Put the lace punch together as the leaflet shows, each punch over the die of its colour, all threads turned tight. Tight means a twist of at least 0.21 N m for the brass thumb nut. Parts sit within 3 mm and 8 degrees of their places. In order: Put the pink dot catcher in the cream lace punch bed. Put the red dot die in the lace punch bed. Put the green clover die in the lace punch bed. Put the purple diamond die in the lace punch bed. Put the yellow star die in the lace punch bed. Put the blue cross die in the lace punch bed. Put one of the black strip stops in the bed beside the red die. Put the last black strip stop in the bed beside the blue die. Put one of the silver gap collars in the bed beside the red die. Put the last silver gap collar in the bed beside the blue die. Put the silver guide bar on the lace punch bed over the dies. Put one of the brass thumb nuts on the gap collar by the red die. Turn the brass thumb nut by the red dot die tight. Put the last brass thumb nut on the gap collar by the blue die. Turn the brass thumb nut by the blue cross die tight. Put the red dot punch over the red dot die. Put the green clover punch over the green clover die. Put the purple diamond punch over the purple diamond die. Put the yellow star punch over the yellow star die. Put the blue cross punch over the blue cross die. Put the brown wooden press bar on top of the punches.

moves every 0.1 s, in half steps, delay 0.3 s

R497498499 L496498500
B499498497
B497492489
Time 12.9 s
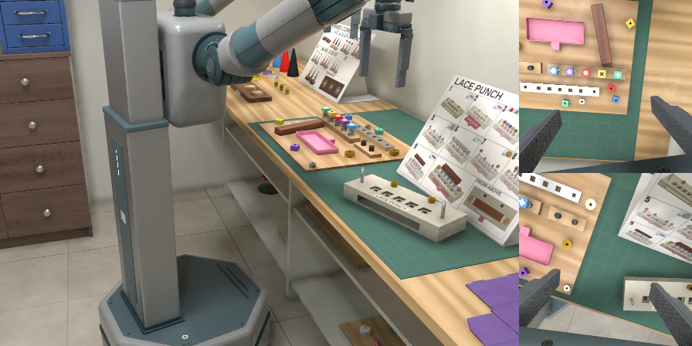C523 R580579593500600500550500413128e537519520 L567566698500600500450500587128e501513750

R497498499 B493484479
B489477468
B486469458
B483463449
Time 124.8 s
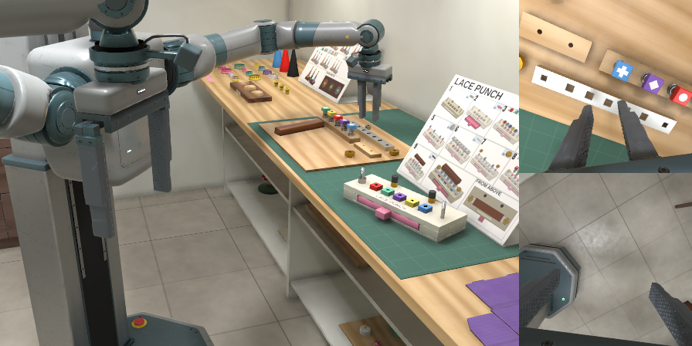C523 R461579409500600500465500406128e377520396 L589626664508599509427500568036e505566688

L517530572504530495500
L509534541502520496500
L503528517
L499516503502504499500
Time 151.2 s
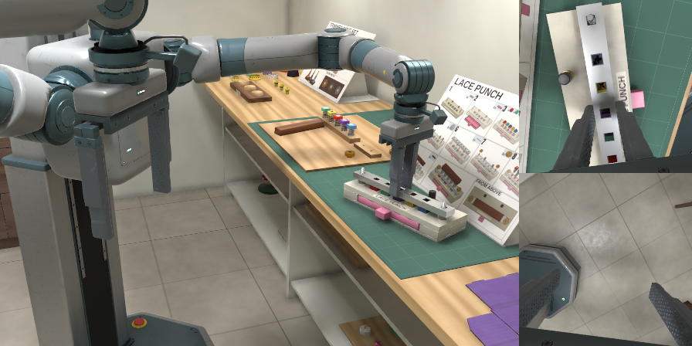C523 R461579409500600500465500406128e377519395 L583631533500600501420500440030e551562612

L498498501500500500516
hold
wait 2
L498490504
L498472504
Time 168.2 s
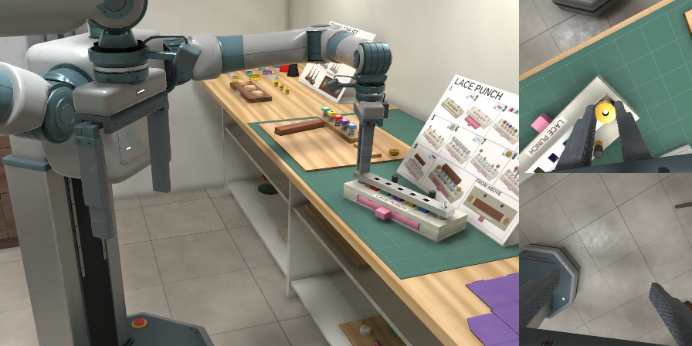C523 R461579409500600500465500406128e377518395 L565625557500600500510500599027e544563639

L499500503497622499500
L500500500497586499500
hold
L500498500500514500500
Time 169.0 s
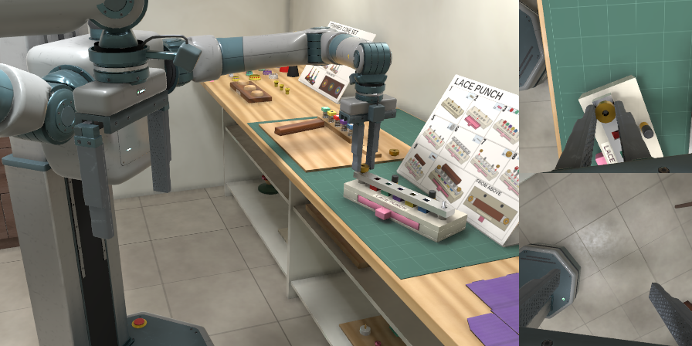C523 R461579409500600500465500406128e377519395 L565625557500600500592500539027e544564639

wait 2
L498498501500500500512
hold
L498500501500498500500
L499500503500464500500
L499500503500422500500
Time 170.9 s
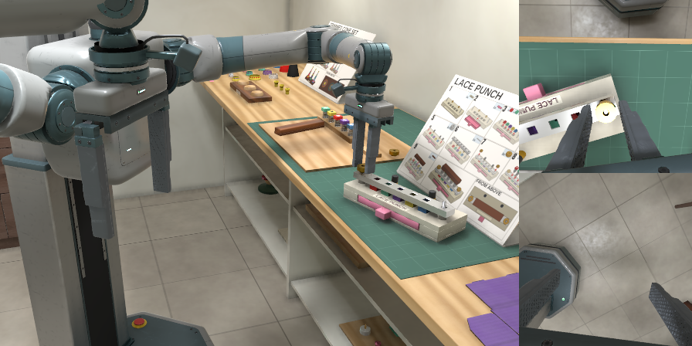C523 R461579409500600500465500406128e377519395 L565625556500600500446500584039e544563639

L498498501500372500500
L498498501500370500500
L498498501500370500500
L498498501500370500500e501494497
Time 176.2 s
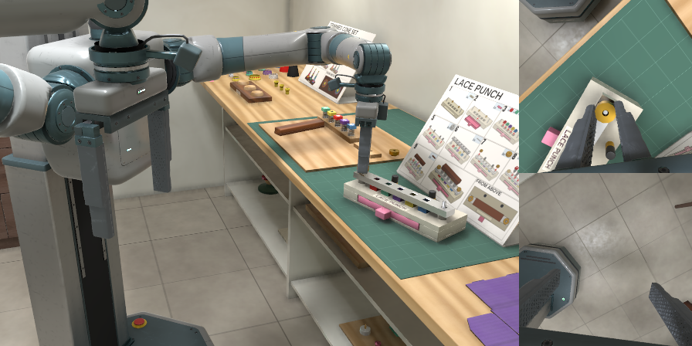C523 R461579409500600500465500406128e377519395 L565626557500600500535500594027e544564639

hold
L498498501500518500500
hold
hold
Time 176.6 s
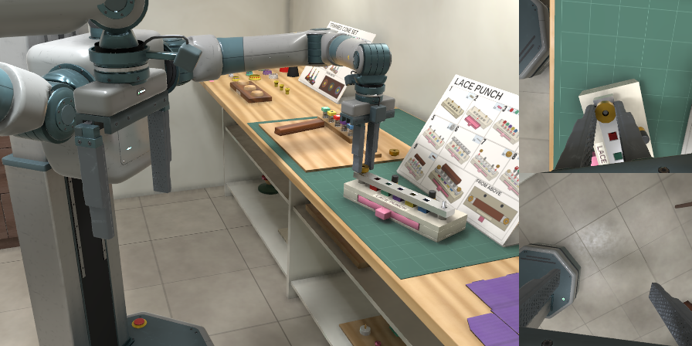C523 R461579409500600500465500406128e377519395 L565626557500600500589500546027e544565639

L498498501500500500512
hold
L499498503500498500500
L499498503500464500500e501494497
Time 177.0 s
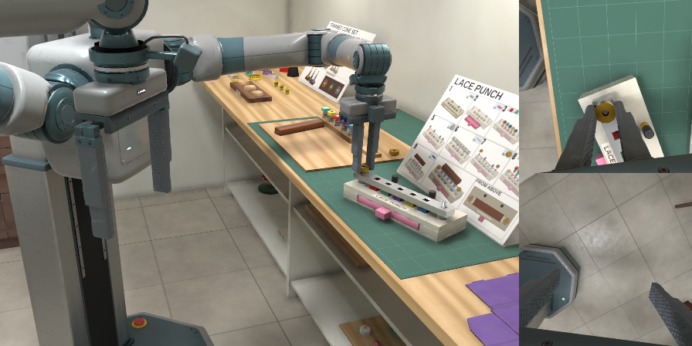C523 R461579409500600500465500406128e377519395 L565626557500600500592500539027e544565639

L499498503500422500500
L498498501500388500500
L498500501500374500500
L498500501500372500500e501494497
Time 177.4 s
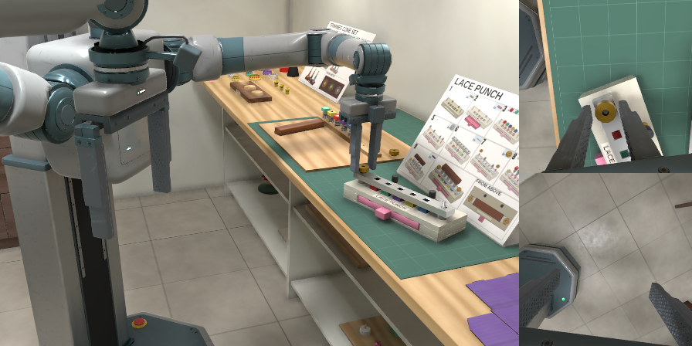C523 R461579409500600500465500406128e377519395 L565626557500600500590500543039e544565639

L499500503500370500500
L499498503500370500500
L499498503500370500500
L498498501500370500500
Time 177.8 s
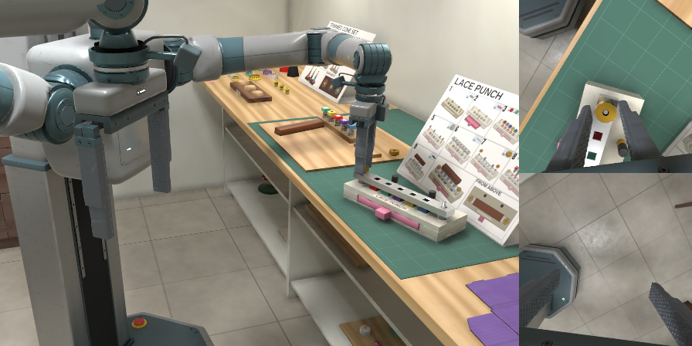C523 R461579409500600500465500406128e377519395 L565626557500600500541500591039e544565638

L498498501500370500500e500494500
L498498501500370500500
L498498501500370500500
L498498501500370500500
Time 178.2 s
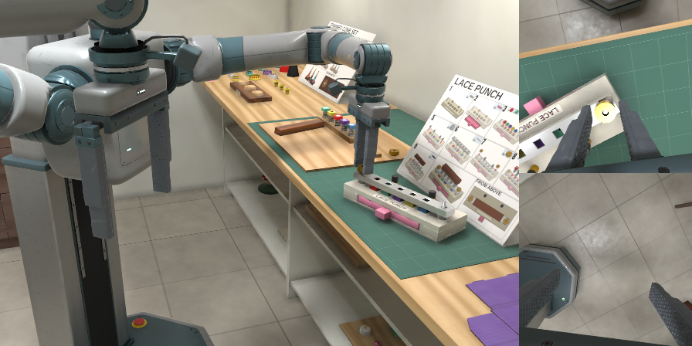C523 R461579409500600500465500406128e377519395 L565626557500600500464500593039e544564639

L498498501500370500500e501494497
L499498503500370500500
L499498503500370500500
L498498501500370500500
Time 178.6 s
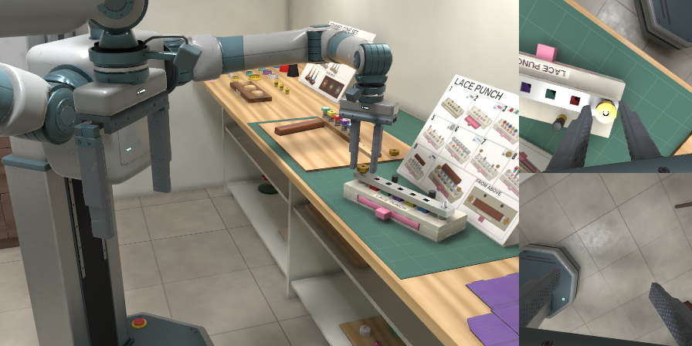C523 R461579409500600500465500406128e377519395 L565626556499600500409499540039e544563639

L498498501500370500500e501494494
L498500501500370500500
L498498501502370499500
L499498503502372499500
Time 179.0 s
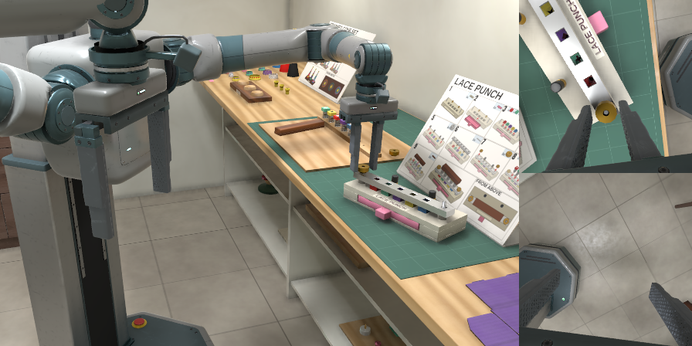C523 R461579409500600500465500406128e377519395 L565626557499600500407499464039e544562639

L499498503502372499500e501492497
L499500503500370500500
L498498501500370500500
L497498502500370500500
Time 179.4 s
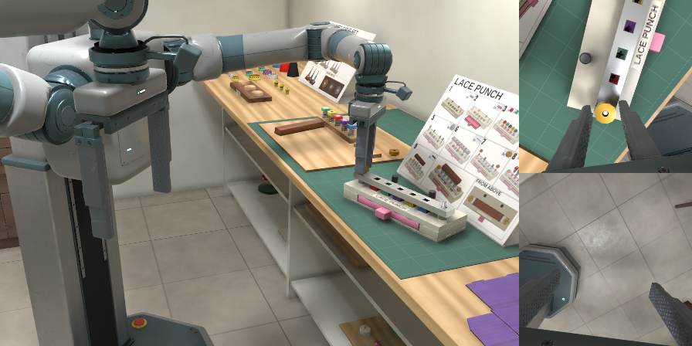C523 R461579409500600500465500406128e377519395 L565626556499600500460500409039e544561639

L498498501500370500500e501494497
L498498501500370500500
L498498501500372500500
L498498501500406500500
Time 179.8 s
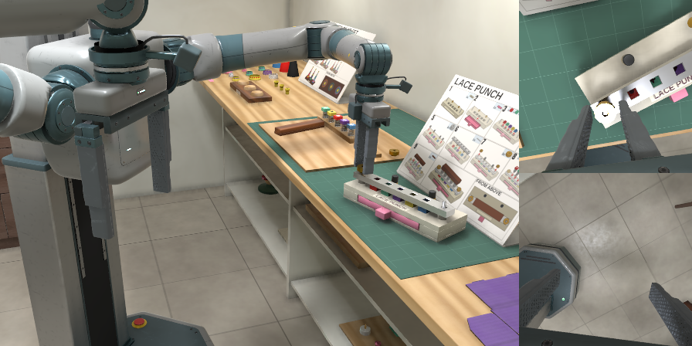C523 R461579409500600500465500406128e377519395 L565626557499600500536500407039e544560639

L499498503500448500500
hold
hold
hold
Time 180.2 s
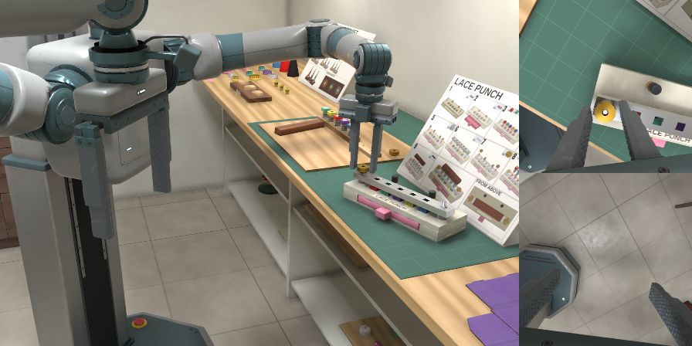C523 R461579409500600500465500406128e377519395 L565626556500600500589500455039e544559639

L498498501500500500461
hold
hold
hold
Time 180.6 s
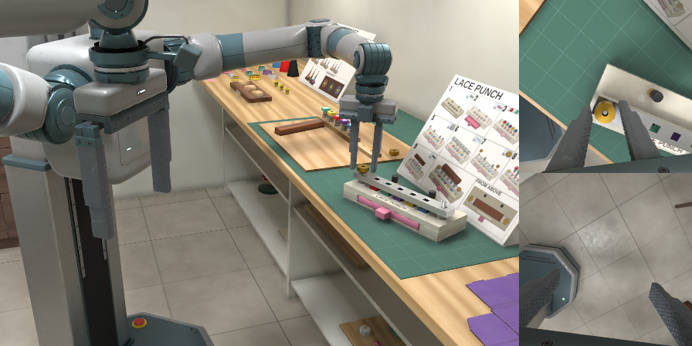C523 R461579409500600500465500406128e377519395 L565626557500600500593500462039e544559639

L498500501500504500500
L498500501500536500500
L498500501500578500500e501498497
L498500501500612500500
L498500501500626500500
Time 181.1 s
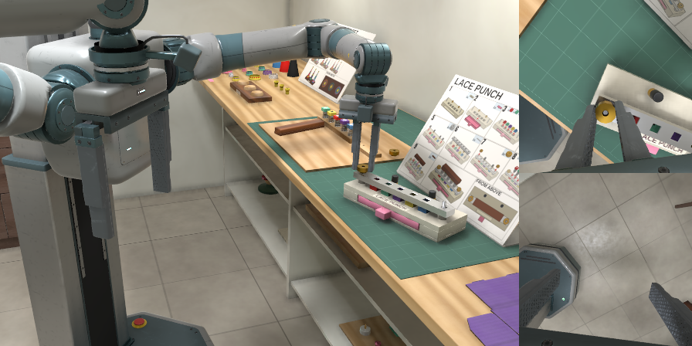C523 R461579409500600500465500406128e377519395 L565626557499600500592500462027e544559639

L498500501499628498500
L498500501499630498500
L498500501499630498500e500502500
L498500501498630501500
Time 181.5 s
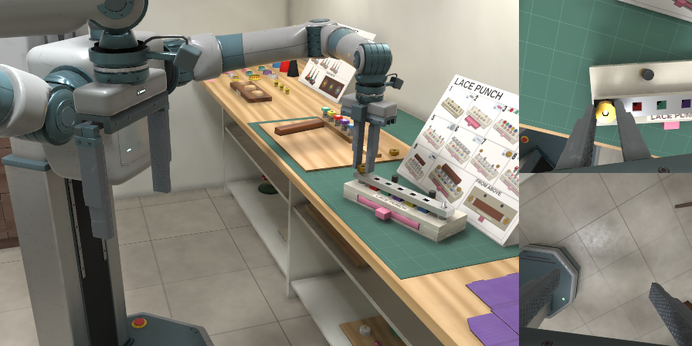C523 R461579409500600500465500406128e377519395 L565626557499600500558500419027e544560639

L498500501498630501500
L498500501498630501500
L498500501498630501500
L498500501498630501500
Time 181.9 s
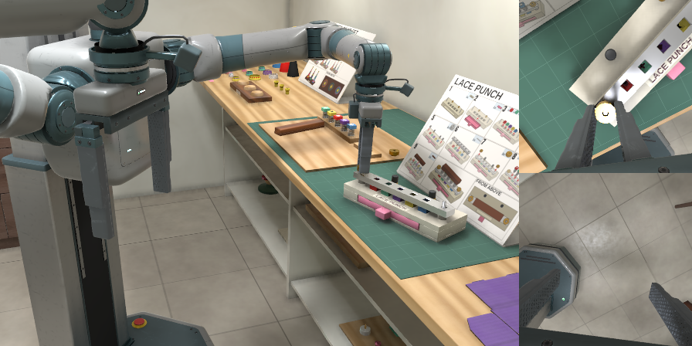C523 R461579409500600500465500406128e377519396 L565626557500600500484500401027e544560639

L498500501498630501500e502506499
L498500501498630501500
L499500503498630501500
L499500503498630501500
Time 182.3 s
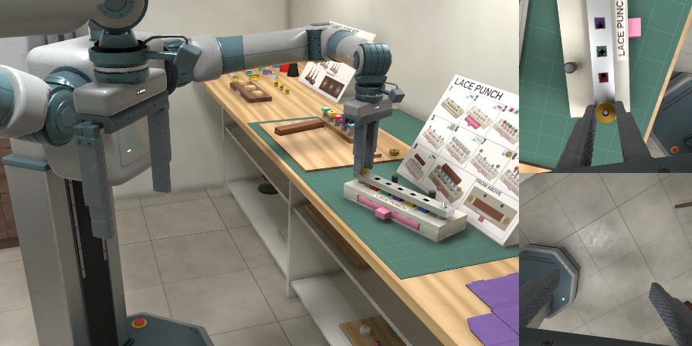C523 R461579409500600500465500406128e377519396 L565626557500600500419500442027e544562639

L499500503498630501500e501504497
L499500503498630501500
L499500503500630500500
L499500503500630500500
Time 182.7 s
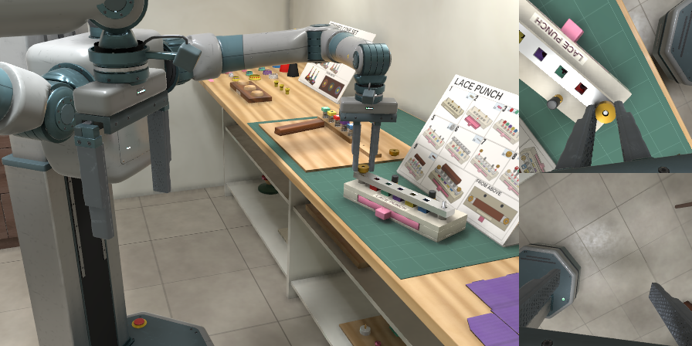C523 R461579409500600500465500406128e377518395 L565626557500600500401500516027e544563639

L499500503500630500500
L501500502500630500500e501500497
L501500502500630500500
L501500502500630500500
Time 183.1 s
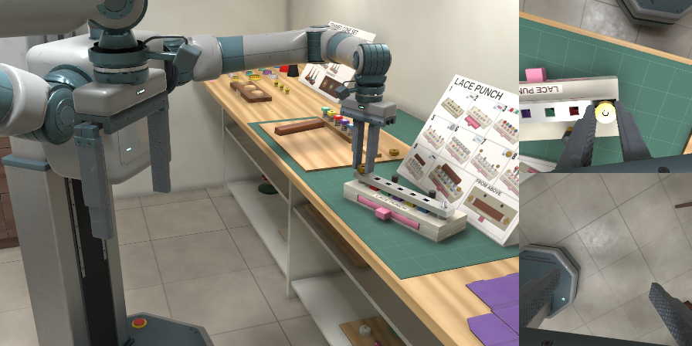C523 R461579409500600500465500406128e377519395 L565626557500600500442500581027e544564639

L501500502500630500500
L501500502500630500500
L500500500500630500500e502502496
L500500500498626501500
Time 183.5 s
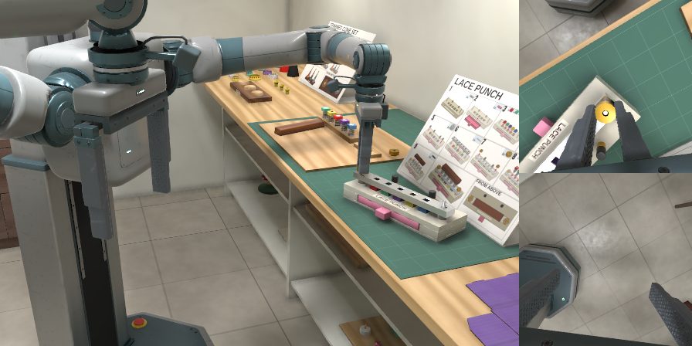C523 R460579409500600500465500406128e377519396 L565626557500600500516500599027e544564639

L500500500498594501500
L500500500498552501500
hold
hold
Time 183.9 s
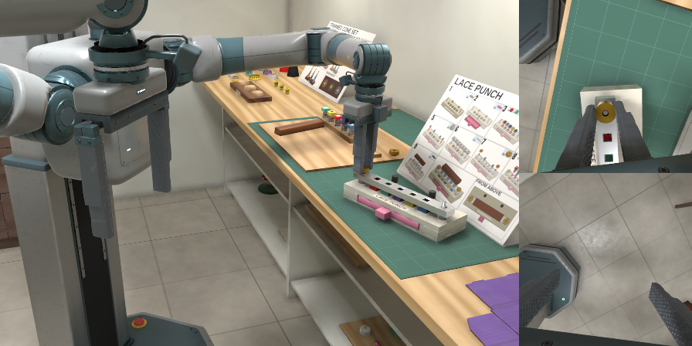C523 R461579409500600500465500406128e377518395 L565626557500600500581500559027e544565639

hold
L498498501500500500500
hold
hold
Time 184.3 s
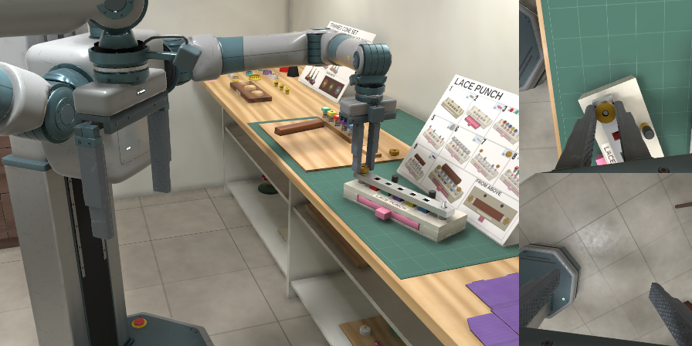C523 R461579409500600500465500406128e377519395 L565626557500600500592500538027e544565639

hold
L498498501500500500512
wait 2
L499500503500472500500
L499500503500430500500
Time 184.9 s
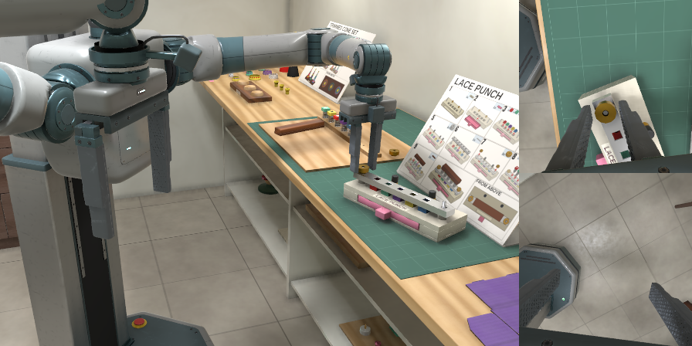C523 R461579409500600500465500406128e377519395 L565626557500600500592500538039e544565639

L501500502500392500500
L500498500500376500500
L498498501500372500500e500496500
L498498501500370500500
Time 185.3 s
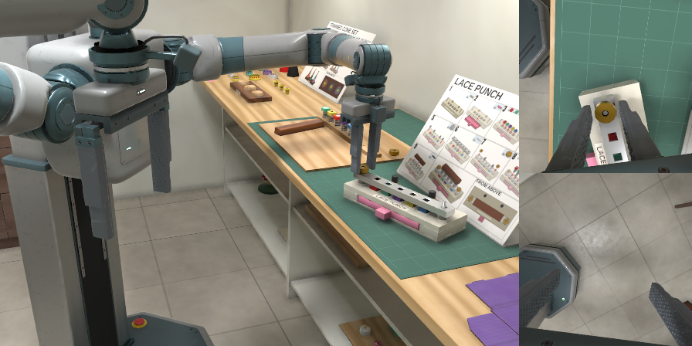C523 R461579409500600500465500406128e377519395 L565626557500600500581500559039e544565639

L498498501500370500500
L498500501500370500500
L498500501500370500500e500496500
L499500503500370500500
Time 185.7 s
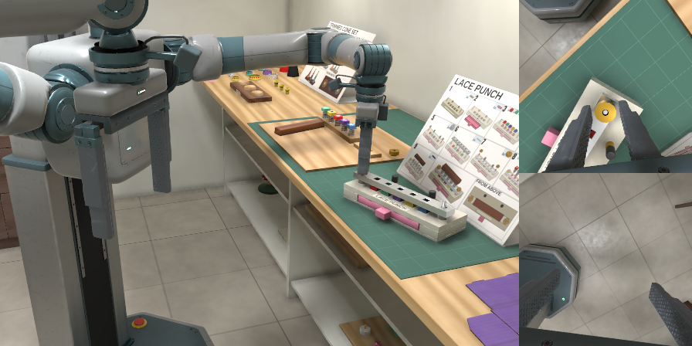C523 R461579409500600500465500406128e377519395 L565626557500600500516500599039e544565639

L499498503500370500500
L497498502500370500500
L498498501500370500500
L498498501500370500500e501494497
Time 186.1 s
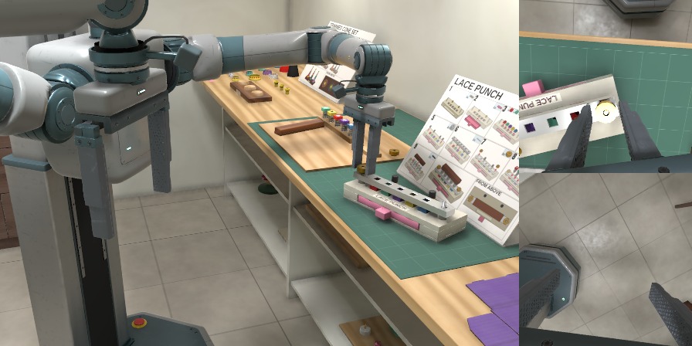C523 R461579409500600500465500406128e377519395 L565626557499600500442500581039e544564639

L499498503500370500500
L498498501500370500500
L498498501500370500500
L498498501500370500500
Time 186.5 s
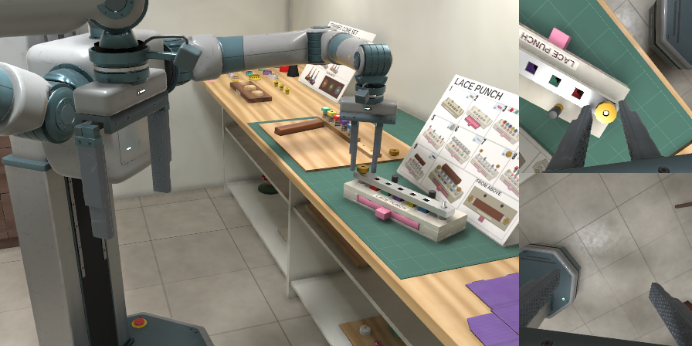C523 R461579409500600500465500406128e377519395 L565626557499600500401499516039e544564639

L498498501500370500500e501492497
L499498503500370500500
L499498503500370500500
L498500501500370500500
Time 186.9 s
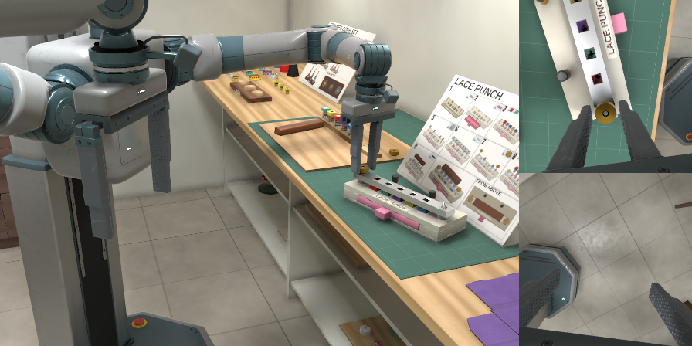C523 R461579409500600500465500406128e377519395 L565626556499600500419499441039e544563639

L498500501500370500500
L498498501500372500500e501492494
L498498501500372500500
L497498502501370502500
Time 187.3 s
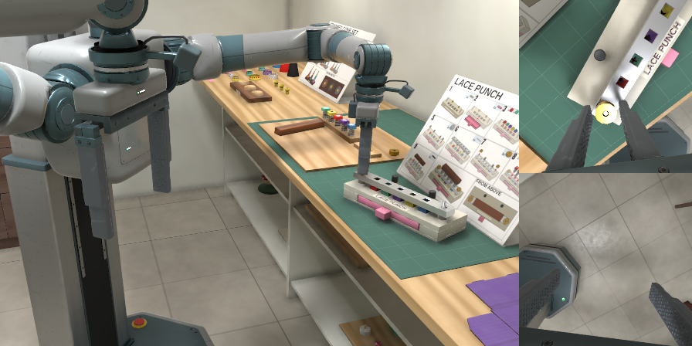C523 R461579409500600500465500406128e377519395 L565626557500600500484499401039e544562639

L497498502501370502500
L499498503501370502500
L501498502502398499500
L499498503502440499500
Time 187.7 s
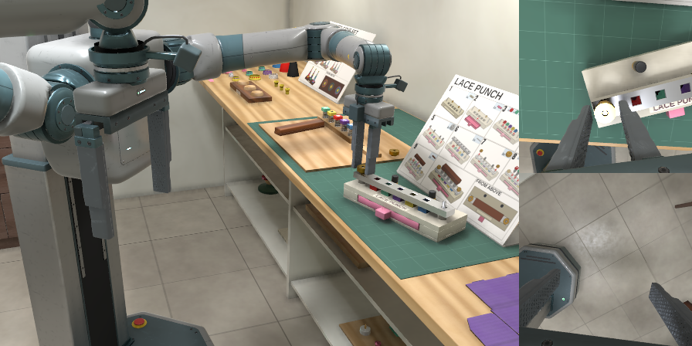C523 R461579409500600500465500406128e377519395 L565626557499600500558500419039e544561639

L498498501500476500500
hold
hold
L499500503500500500461
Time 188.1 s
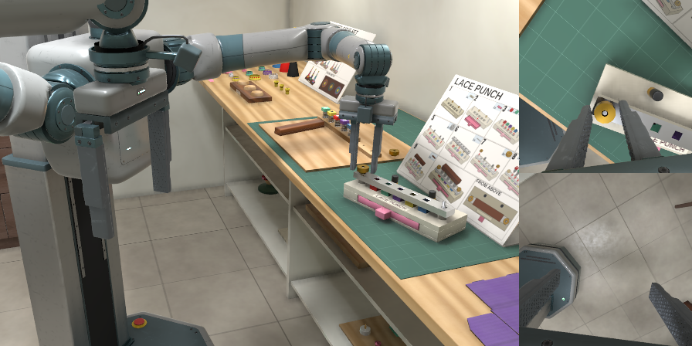C523 R461579409500600500465500406128e377519395 L565626557500600500592500461039e544561639

hold
hold
hold
hold
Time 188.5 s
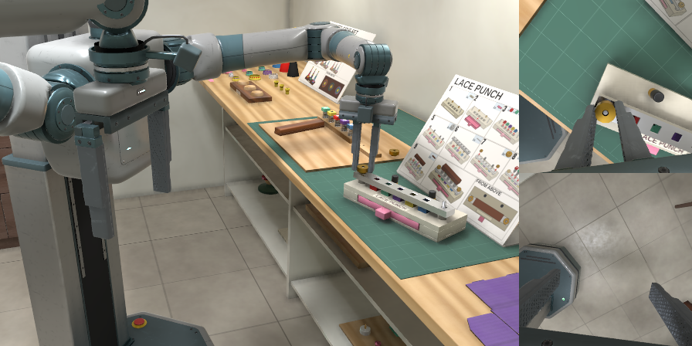C523 R461579409500600500465500406128e377519395 L565626557499600500593501462027e544561639

L499498503499530498500e501494494
L499498503499574498500
L499500503499612498500
L499500503499630498500
L501500502499634498500
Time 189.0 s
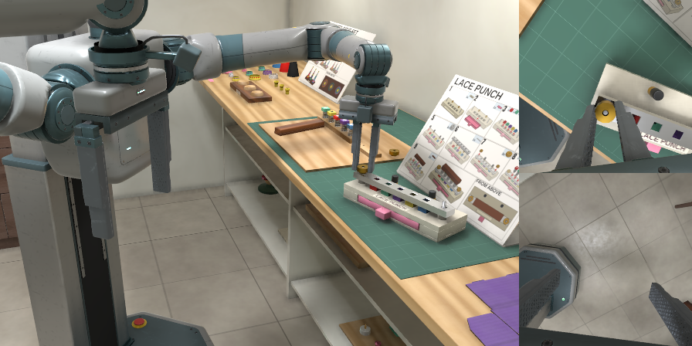C523 R461579409500600500465500406128e377519395 L565626557499600500589501454027e544561639

L500500500499636498500e500500500
L500500500497636499500
L500500500497636499500
L501500502497636499500
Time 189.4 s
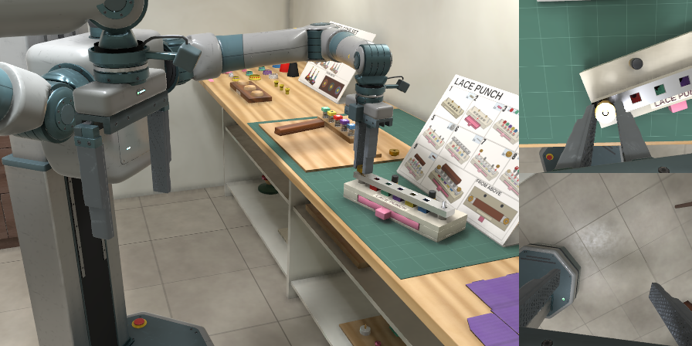C523 R461579409500600500465500406128e377518395 L565626557499600500532501405027e544562639

L501500502497636499500
L501500502498636501500
L500500500498636501500e499504503
L500500500498638501500
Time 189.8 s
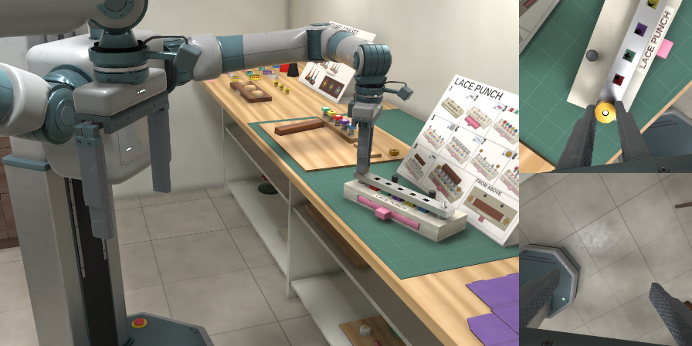C523 R461579409500600500465500406128e377519395 L565626557500600501453501412027e544562638

L500500500498638501500
L498500501498636501500
L498500501498636501500e499504503
L498500501498636501500
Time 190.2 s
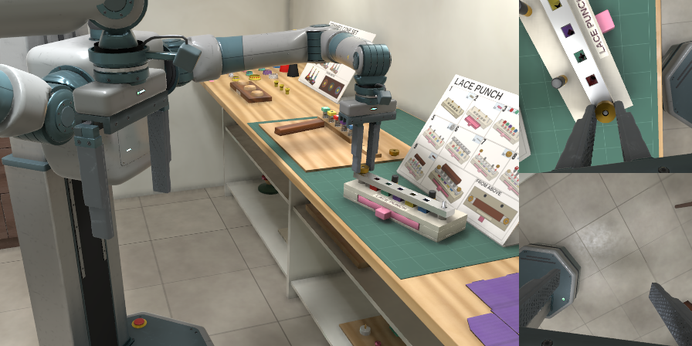C523 R461579409500600500465500406128e377519395 L565626557500600501403500475027e544563639

L498500501498636501500
L498500501498636501500
L498500501499636503500e502504496
L498500501501616502500
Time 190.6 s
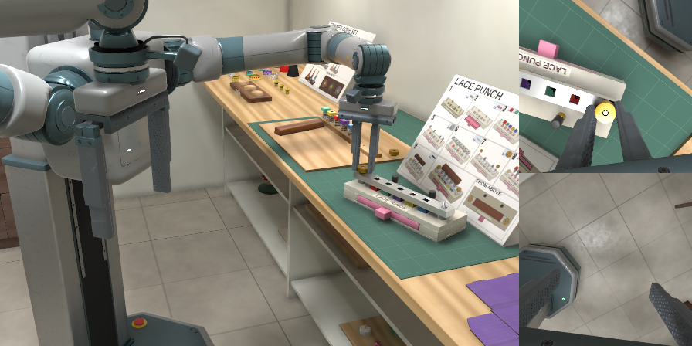C523 R461579409500600500465500406128e377519395 L565626557500600500416500554027e544564639

L498500501500582500500
L498500501500554500500
L498500501500540500500
L498500501500536500500
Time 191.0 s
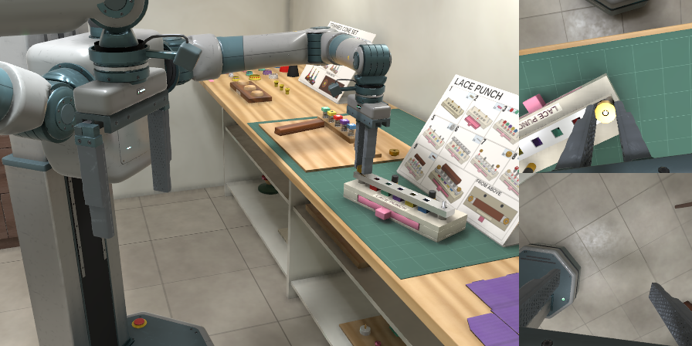C523 R461579409500600500465500406128e377518395 L565626557500600500476500597027e544564639

L498500501500534500500
L498500501500534500500
L498500501500534500500
L498500501500534500500
